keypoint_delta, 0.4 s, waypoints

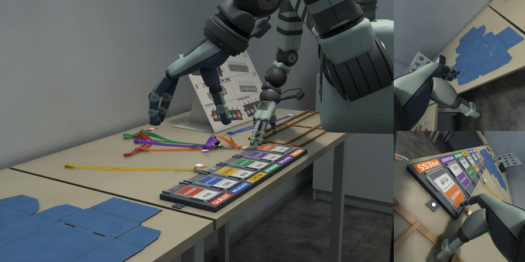R 208 401 1504, 3 100 4, -55 5 -83, 81, tips 11 -23 97, 13 88 104, 4 120 94, -8 34 55. L -11 157 716, 0 100 0, 98 0 -20, 81, tips 13 10 103, 18 -89 104, 3 -90 105, -11 -90 102. Base. Camera 427, 0 24 97, 100 2 0

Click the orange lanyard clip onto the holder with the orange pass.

R502501498501500500502501500t500500500i501499501m500500500r500500500 L500500500 B500500500
